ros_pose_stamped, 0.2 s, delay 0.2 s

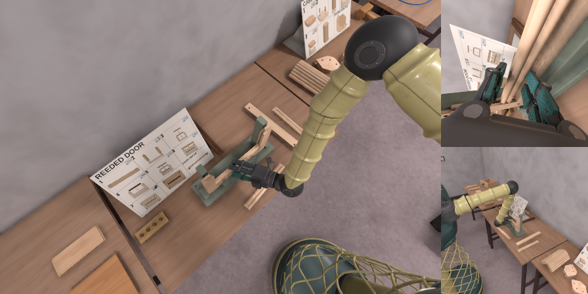R 732 -262 110, 93 2 -37, -37 16 -92, 42. Base. Camera 654 -15 952, 20 -34 -92, -90 -44 -3
pose: {position: {x: 0.7316, y: -0.2622, z: 0.1096}, orientation: {x: -0.541, y: 0.626, z: -0.358, w: 0.433}}
gripper: {position: 0.0418}
base: {forward: 0.0000, left: 0.0000, turn_left: 0.000}

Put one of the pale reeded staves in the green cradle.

pose: {position: {x: 0.7253, y: -0.2602, z: 0.1163}, orientation: {x: -0.559, y: 0.691, z: -0.258, w: 0.379}}
